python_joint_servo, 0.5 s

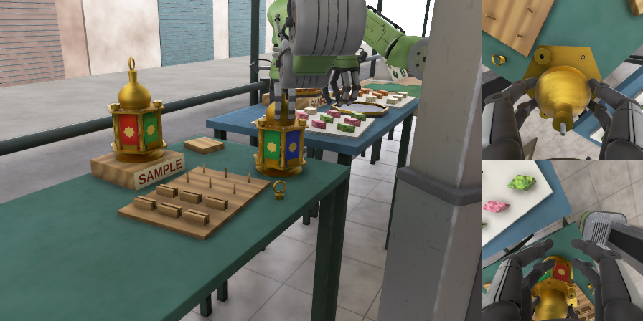R joints -10 -19 67 69 106 162 -70, 460 -136 195, 0 -1 -100, -99 -11 0, 26, tips 19 -21 146, 18 21 147, -18 21 147, -18 -21 146. L joints -21 -10 61 63 119 149 -60, 474 48 173, 0 0 -100, 94 -33 0, 77, tips 19 47 146, 18 -47 146, -18 -46 146, -18 47 147. Torso joints 796. Base. Camera -495 582 422, 87 -37 -34, -39 -92 0
right.servo_j([-0.172, -0.324, 1.175, 1.200, 1.857, 2.833, -1.217])
right.gripper.move(0.026)
right.move_thumb(0.019, -0.021, 0.146)
right.move_index(0.018, 0.021, 0.147)
right.move_middle(-0.018, 0.021, 0.147)
right.move_ring(-0.018, -0.021, 0.146)
left.servo_j([-0.364, -0.173, 1.057, 1.094, 2.076, 2.602, -1.043])
left.gripper.move(0.077)
left.move_thumb(0.019, 0.047, 0.146)
left.move_index(0.018, -0.047, 0.146)
left.move_middle(-0.018, -0.046, 0.146)
left.move_ring(-0.018, 0.047, 0.147)
torso.move(0.796)
base.move(0.000, 0.000, 0.000)

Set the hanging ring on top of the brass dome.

right.servo_j([-0.172, -0.322, 1.173, 1.200, 1.858, 2.833, -1.217])
right.move_middle(-0.018, 0.022, 0.147)
left.servo_j([-0.364, -0.175, 1.076, 1.084, 2.062, 2.617, -1.056])
left.gripper.move(0.098)
left.move_thumb(0.018, 0.057, 0.146)
left.move_index(0.018, -0.057, 0.146)
left.move_middle(-0.018, -0.057, 0.146)
left.move_ring(-0.018, 0.057, 0.147)
